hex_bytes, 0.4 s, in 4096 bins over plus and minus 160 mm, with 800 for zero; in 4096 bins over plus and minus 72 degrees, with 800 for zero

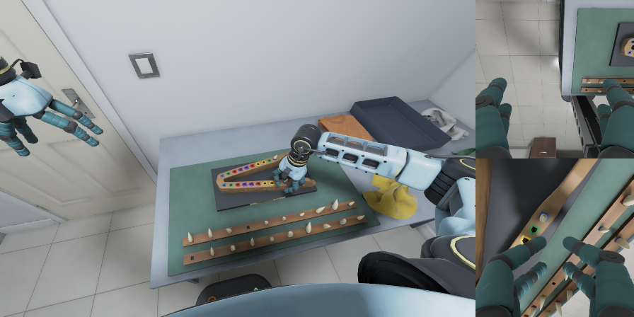R 176 573 329, -5 100 -4, 69 0 -73, 19, tips 19 -17 131, 19 18 131, -19 18 131, -19 -18 131. L -380 279 268, 0 100 0, 98 0 21, 112, tips 19 66 131, 19 -66 131, -19 -66 131, -19 66 131. Base. Head -12 52. Camera 709, 0 79 61, 100 0 0

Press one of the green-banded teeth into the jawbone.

6F49648137A67F633AD4B8008008008008008008007EE7FF8008127FF800800800800800800000800800800800800800800800800800800800800800800800800
